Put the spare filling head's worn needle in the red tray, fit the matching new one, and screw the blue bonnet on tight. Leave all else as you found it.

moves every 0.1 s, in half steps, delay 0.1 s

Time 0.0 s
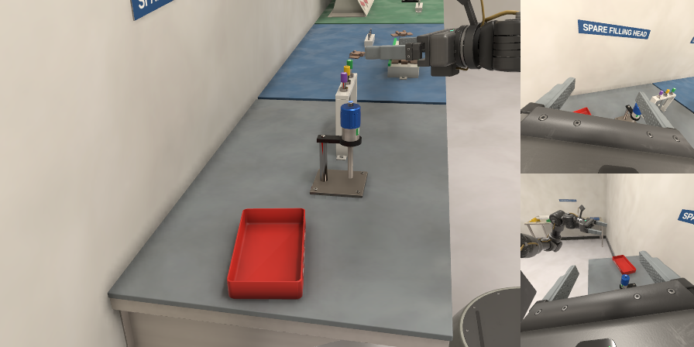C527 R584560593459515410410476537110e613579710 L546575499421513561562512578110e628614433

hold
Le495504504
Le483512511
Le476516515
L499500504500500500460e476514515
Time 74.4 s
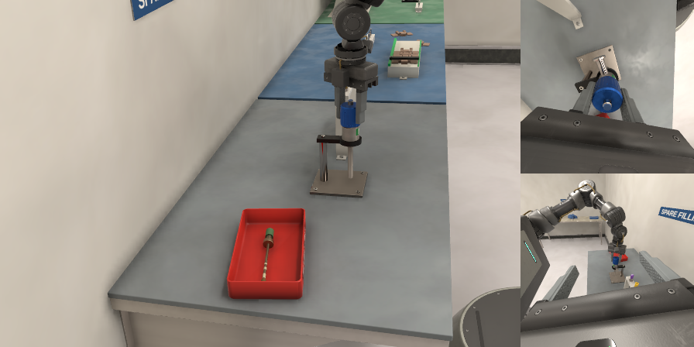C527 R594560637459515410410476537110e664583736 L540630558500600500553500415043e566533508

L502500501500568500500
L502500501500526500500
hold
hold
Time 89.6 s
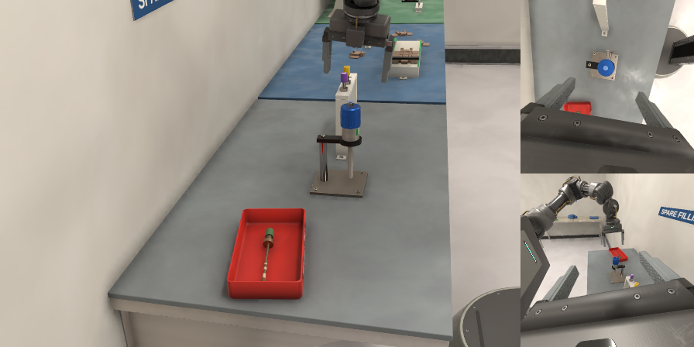C527 R594560637459515410410476537110e664583736 L541602549497597524593511466110e578525480

done
